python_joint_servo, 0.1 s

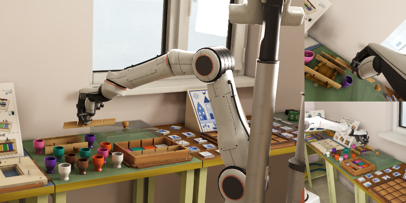R joints -1 15 97 -65 21 63, 805 -34 892, 37 -11 -92, 88 -28 38, 0, tips 21 59 175, 33 77 177, 10 78 177, -15 61 79, -31 59 72. Torso joints 281. Base. Camera -564 1143 1382, 64 -74 -22, -75 -66 4
arm.servo_j([-0.020, 0.268, 1.689, -1.132, 0.372, 1.095])
arm.gripper.move(0.000)
arm.move_thumb(0.021, 0.059, 0.175)
arm.move_index(0.033, 0.077, 0.177)
arm.move_middle(0.010, 0.078, 0.177)
arm.move_ring(-0.015, 0.061, 0.079)
arm.move_little(-0.031, 0.059, 0.072)
torso.move(0.281)
base.move(0.000, 0.000, 0.000)

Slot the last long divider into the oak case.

arm.servo_j([0.034, 0.159, 1.795, -0.871, 0.379, 0.818])
arm.move_thumb(0.024, 0.085, 0.163)
arm.move_index(0.030, 0.064, 0.172)
arm.move_middle(0.008, 0.063, 0.170)
arm.move_ring(-0.014, 0.061, 0.079)
